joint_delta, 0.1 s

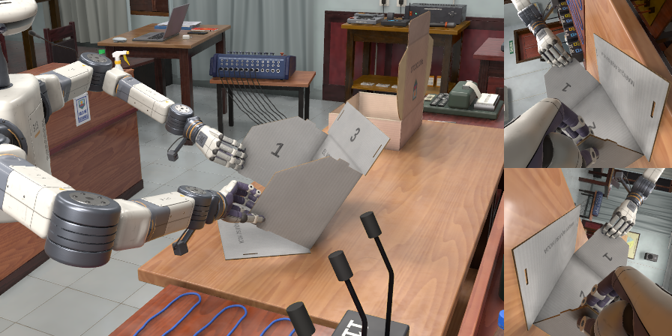R joints 86 56 -106 115 2 -11 13, 593 -109 108, 88 14 -46, -12 99 8, 0, tips 14 40 124, 21 51 125, 5 52 123, -12 53 120, -28 51 109. L joints 96 70 -116 110 -4 6 17, 597 232 111, 88 -12 -46, 10 99 -6, 0, tips 15 -41 123, 21 -52 125, 5 -53 123, -12 -54 120, -27 -52 109. Torso joints 593. Camera 400 -1350 695, 14 93 -35, 99 -15 -1

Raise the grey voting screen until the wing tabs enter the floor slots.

R514463452535533398498500t507528487i498481491m500495498r501499500l500499500 L535486421542493429524500t506474488i499520490m500502500r500500500l500501500
